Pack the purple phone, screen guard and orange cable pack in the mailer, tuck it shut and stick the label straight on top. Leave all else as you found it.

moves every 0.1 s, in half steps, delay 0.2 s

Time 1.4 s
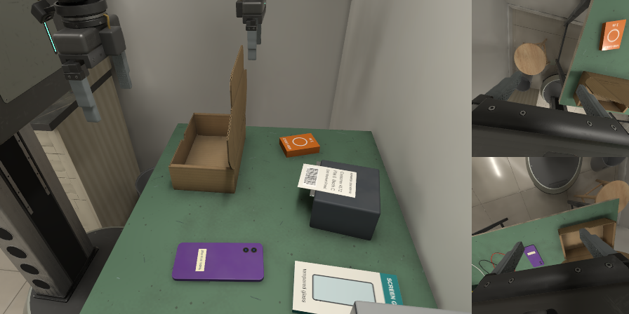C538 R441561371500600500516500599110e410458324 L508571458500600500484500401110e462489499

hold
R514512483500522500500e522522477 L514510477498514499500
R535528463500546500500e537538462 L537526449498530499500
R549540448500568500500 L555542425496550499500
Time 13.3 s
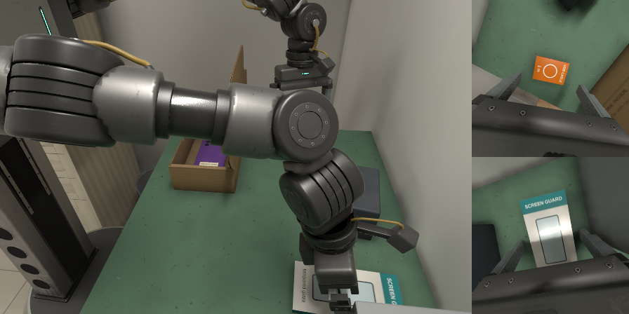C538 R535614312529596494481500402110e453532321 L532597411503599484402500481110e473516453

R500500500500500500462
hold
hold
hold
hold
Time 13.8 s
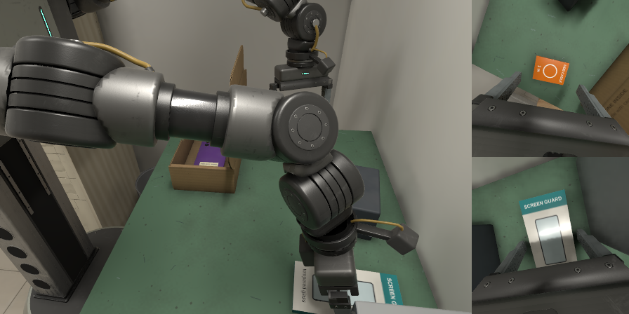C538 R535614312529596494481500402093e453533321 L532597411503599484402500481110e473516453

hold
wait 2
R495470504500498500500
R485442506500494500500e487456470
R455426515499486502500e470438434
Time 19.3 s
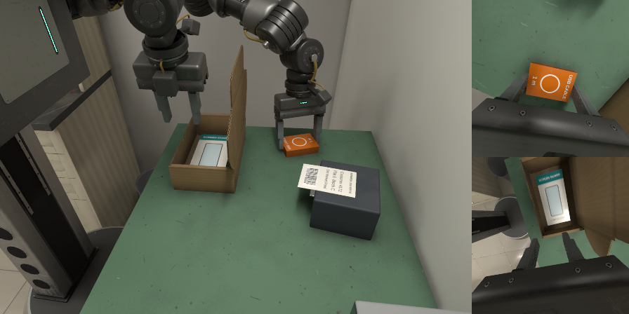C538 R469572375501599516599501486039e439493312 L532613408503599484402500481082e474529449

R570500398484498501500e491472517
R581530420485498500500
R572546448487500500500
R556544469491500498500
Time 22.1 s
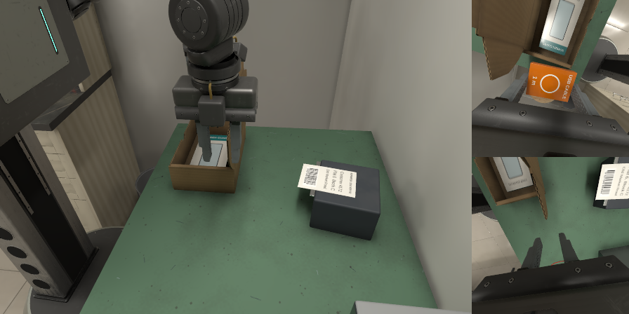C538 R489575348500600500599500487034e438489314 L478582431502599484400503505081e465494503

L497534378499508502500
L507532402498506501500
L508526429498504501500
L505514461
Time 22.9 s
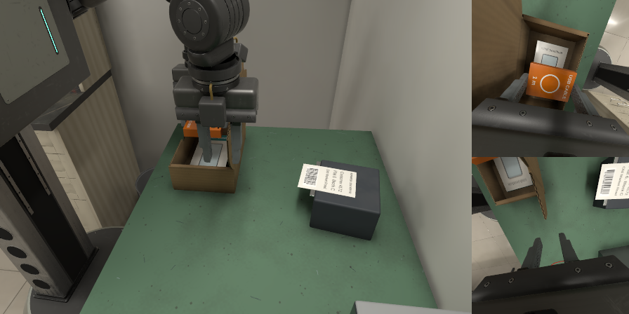C538 R489575348500600500599500487034e438489314 L476591398498599484401500513081e471500468

L508524500
L516548499
L514568498
L508568500e513542486
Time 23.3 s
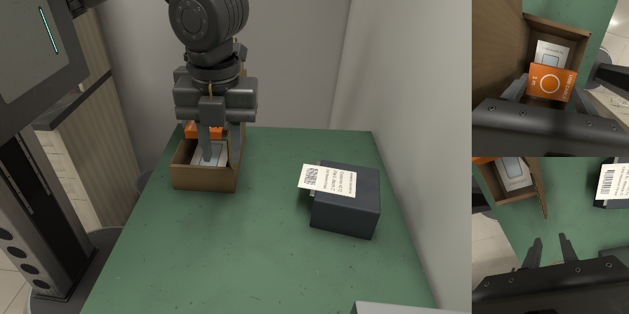C538 R489575348500600500599500487034e438489314 L477594399498599484401500513081e471501468

L500556500
L498540501500500500510
L498522501
hold
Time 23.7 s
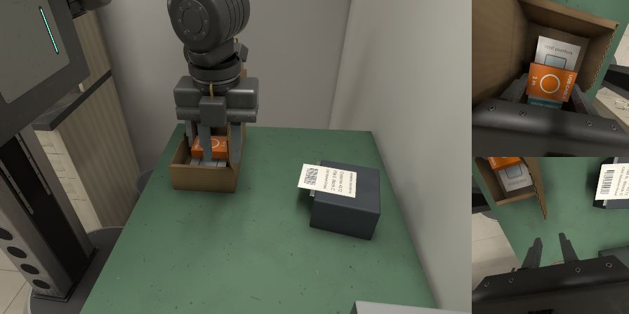C538 R489575348500600500599500487034e438489314 L479606398498599484401500513081e474510465

hold
L500500500
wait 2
L500468500
L498438501499502498500
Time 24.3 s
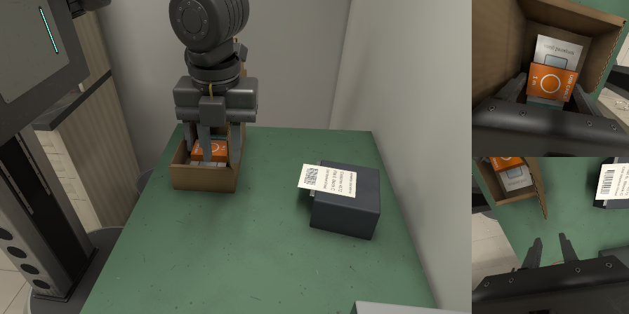C538 R489575348500600500599500487034e438489314 L479608398498599484401500513091e475512465

L497424503499506498500
L494432508501514498500
L494448521501530496500e483454513
L493462533502548493460e485456525
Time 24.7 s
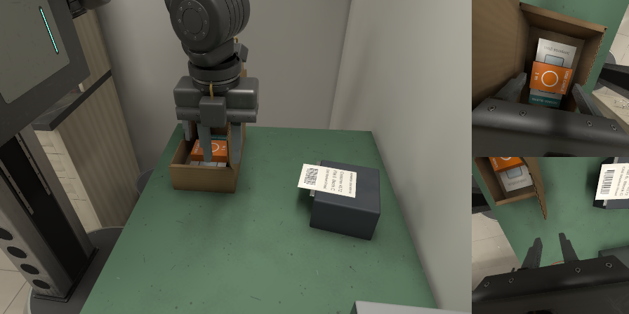C538 R489575348500600500599500487034e438489314 L479599399498599484401501515091e473506467

L495474545502562491460e485462534
L496476551501574489460
L499478552501578489460
L500478548501578489464
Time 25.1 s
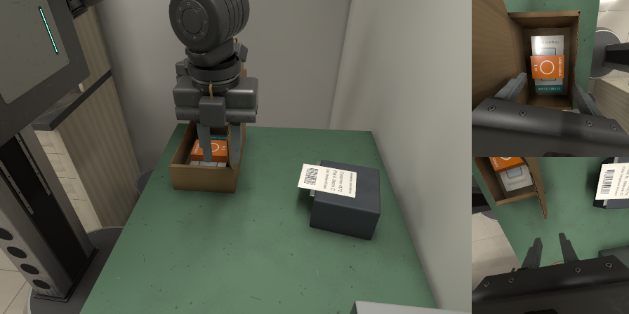C538 R489575348500600500599500487034e438489314 L477590404498599486410505543085e470497472

L505480546503578489500
L507480544503580489500e483468526
L510480543503580491500e480466523
L512480540503580491500
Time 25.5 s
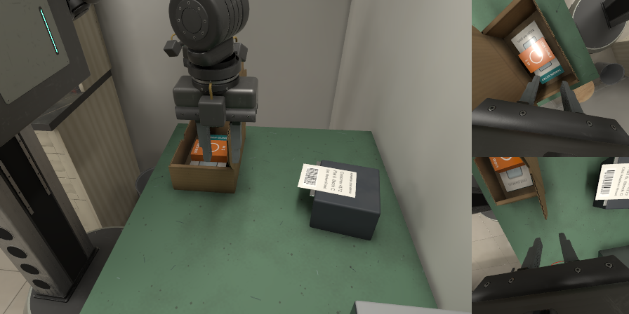C538 R489575348500600500599500487034e438489314 L477586414499599487446510584035e467491480

L516482539503578491500
L517482537502580493500
L521482536502580493500
L523484535504580493500e484476509
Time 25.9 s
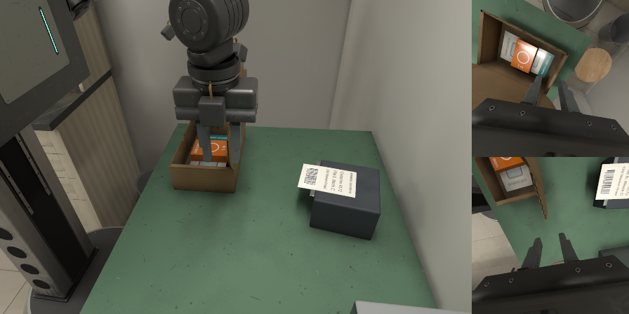C538 R489575348500600500599500487034e438489314 L480582423499599490499510599034e463485485

L525484534504580493500e488484510
L526486532505578494500e495496512
L531488535505578494500e501506516
L533490534505580494500e501506512
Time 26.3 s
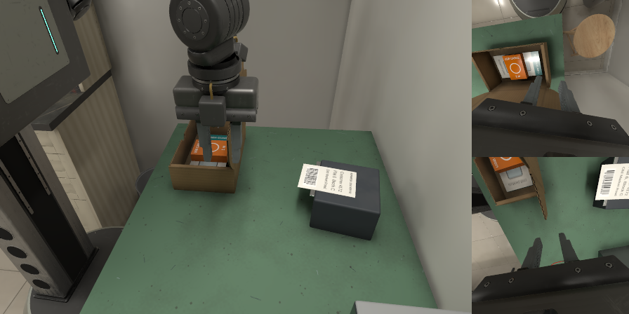C538 R489575348500600500599500487034e438489314 L484579430499600493552507585034e461482487

L537490533505580494500e505508511
L539492532505580496500e506508507
L541492534505578496500e507510504
L543496533505572496500e507512502
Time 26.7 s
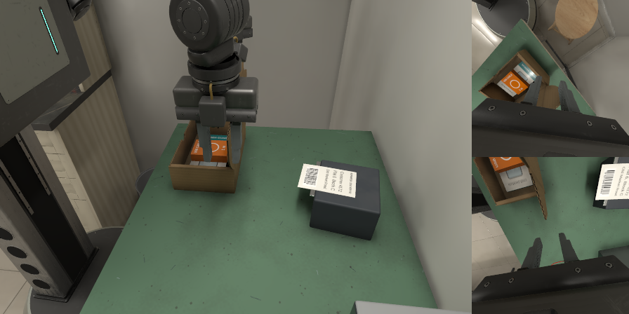C538 R489575348500600500599500487034e438489314 L491576437499600496589502545034e461483490

L540496528504558499500e507514502
L531496522502542499500e509514502
L518498511502524499500e507510502
L506500505
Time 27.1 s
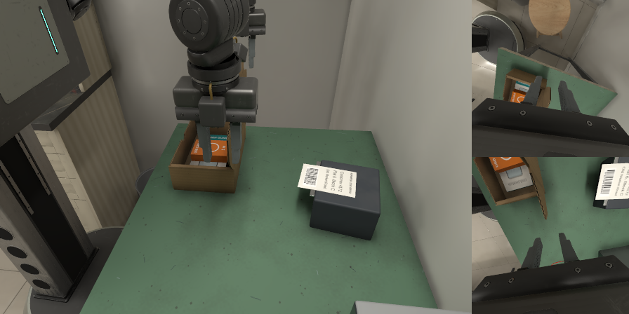C538 R489575348500600500599500487034e438489314 L499575443500600499600500498034e462485491

hold
hold
R502502522500500500486 L496500478500500500486
R507504544 L494504458
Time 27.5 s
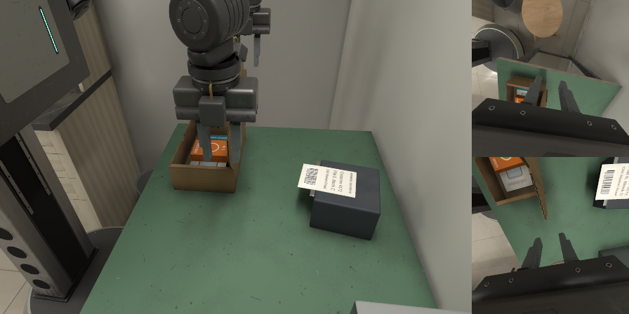C538 R489575348500600500599500487034e438489314 L502575445500600500599500487034e463487491

R509506558 L492506444
R508506556 L492506444
R506504550500498500500 L491504448
R504502543500498500480 L494504458500498500480
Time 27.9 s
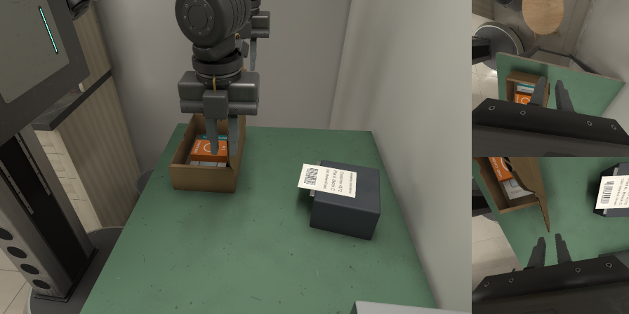C538 R490576355500600500599500487020e440490319 L501576438500600500599500487020e464487486

R502502527 L495502476
L497500490
hold
R500502508500502500500 L498500494498500501500
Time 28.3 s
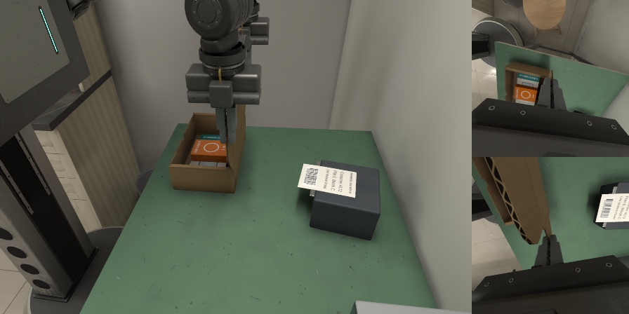C538 R491576362500600500599500487002e443491326 L500576430500600501599500488002e465488479

R497502509500516500500 L494500493498486501500
R491502511502532499500 L488500493498468501500
R485502513502552499500 L483500492498448501500
R482502516502568499500e499500496 L480500489498432501500
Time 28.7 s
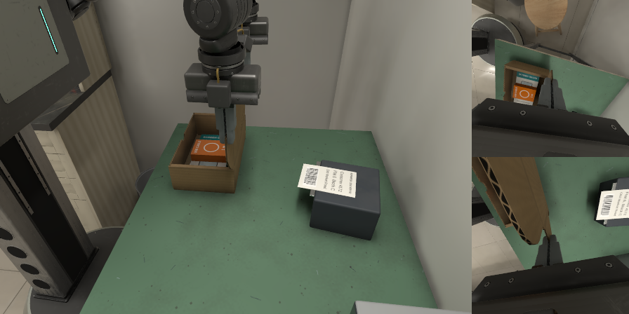C538 R490576362501600499598499480002e443491325 L499576430500600501600500495002e465488480

R483502520502578499500e497494503 L479500485498422501500
R486502523502584499500e501500504 L480500483498416501500
R491502526502584499500e503498510 L484500480498416501500
R495502526502584499500e504498513 L489500476498416501500e498494486
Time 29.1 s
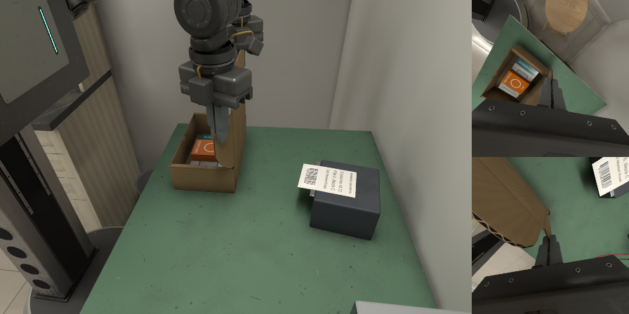C538 R487576364500600499577499437002e442491324 L495576429500600501591499542002e466490482

R502502527502584499500e507504517 L494500473498416499500e496492480
R506502527501584498500e505502517 L498500471497416497500
R506506527502584487500e502500508 L498504471495418489500
R501512525502576472500e500502492 L497510476491424476500e499500502
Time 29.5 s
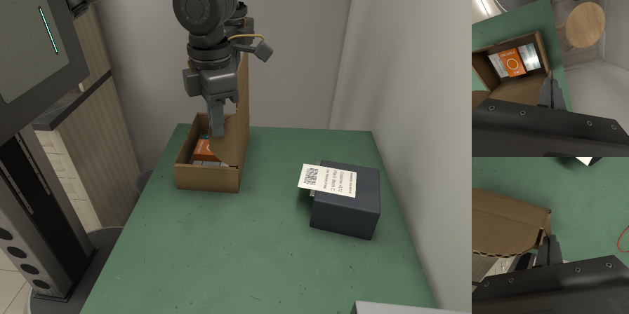C538 R486576369500600500529500404002e443491326 L493576425500600500552499585002e467490479

R489526518500552450500e495504476 L485522486486446452500e492486509
R478536511496528430500 L476534495487470433500e492484494
R472544504495512426500 L471542500487488427500e497494461
R473544502494504431500 L474540503490498432500e497502413
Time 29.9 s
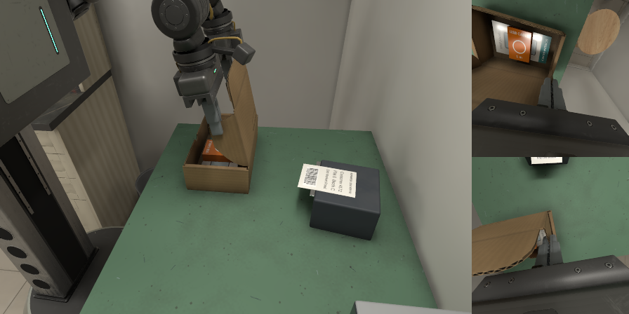C538 R485579374525597496485500401002e443491326 L492580421525597497510500599002e467490479

R480536502495500447500e519504584 L480534504493500448500e491498392
R485526500496500466500e510494591 L486522502496500466500e482494395
R492512500497500482500e503492560 L492510502497498484500e483494434
R496504499e501496525 L496502501498498494500
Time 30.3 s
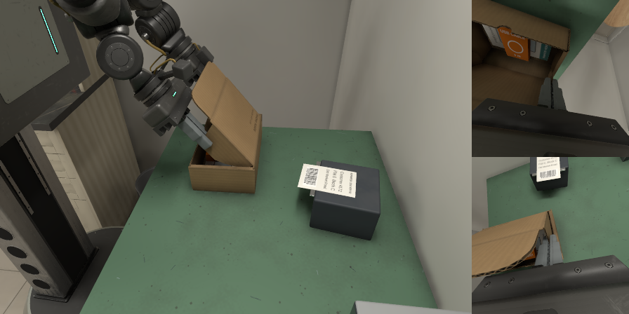C538 R481587374563577492484504401002e445492335 L487587421563577492509503600002e466490465

Re499498504
hold
hold
hold
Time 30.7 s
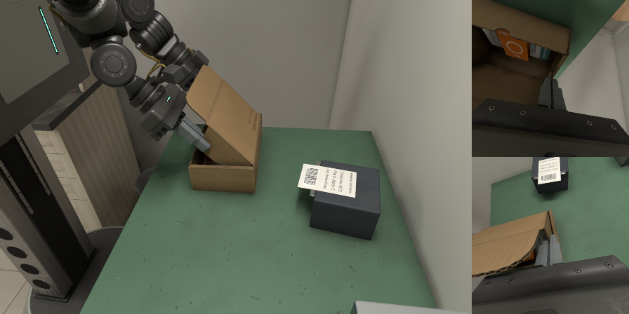C538 R480588375567574492484503401002e446491343 L486588422567574491509504600002e463489456

hold
hold
hold
hold
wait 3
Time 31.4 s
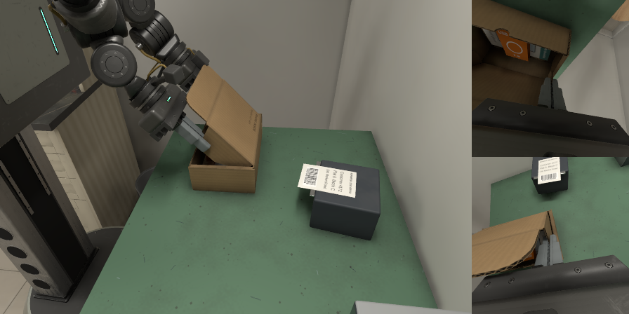C538 R480588375567574492484503401002e445491343 L486588422567574491509504600002e463489457

hold
hold
hold
hold
L500498500500500500526
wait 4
R499500498
